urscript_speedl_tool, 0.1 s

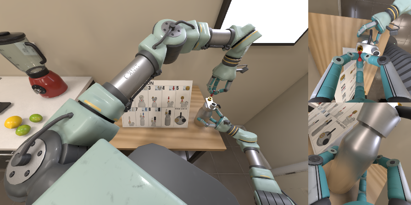R 316 527 392, -72 -2 70, 70 1 72, 66, tips 0 -61 146, 19 24 143, -20 25 143. L 307 350 404, 0 100 0, 58 0 -81, 5, tips 0 11 146, 9 -5 146, -8 -4 146. Base. Head 33 47. Camera 1424, 0 73 68, 100 0 0

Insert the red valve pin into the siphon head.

speedl(in_tool([0.000, 0.000, 0.000, 0.00, 0.00, 0.00]), a=5) # right
rq_move(164) # right
set_thumb([0.000, 0.000, 0.000]) # right
set_index([-0.008, 0.005, -0.011]) # right
set_middle([0.000, 0.000, 0.000]) # right
speedl(in_tool([-0.001, 0.003, 0.021, 0.00, 0.00, 0.00]), a=5) # left
rq_move(255) # left
set_thumb([0.000, 0.000, 0.000]) # left
set_index([0.000, 0.000, 0.000]) # left
set_middle([0.000, 0.000, 0.000]) # left
set_base([0.000, 0.000, 0.00])
set_head([0.00, 0.00])
